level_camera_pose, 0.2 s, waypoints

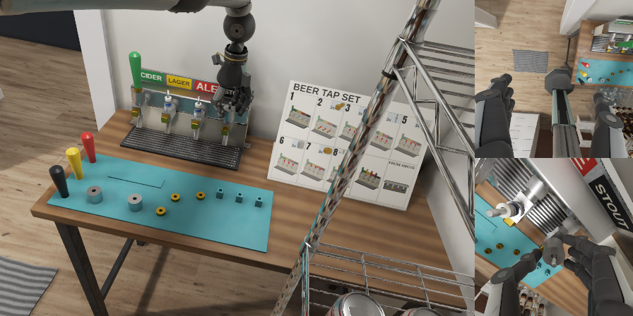R 38 492 764, 1 100 -1, 76 0 65, 42, tips 0 -29 145, 23 23 146, 0 31 147, -23 23 145. L -573 128 760, 0 100 0, 98 0 -17, 126, tips 0 76 145, 23 -74 147, 0 -74 147, -23 -74 147. Base. Camera 671, 8 66 75, 99 -12 0
R510623441501600499576500565042t500500500i500500500m500500500r500500500 L357532440500600500598500483126t500500500i500500500m500500500r500500500 B500500500

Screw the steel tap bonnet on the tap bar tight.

R510623441500600498540501591044t500498500i500505501m500499500r500504500
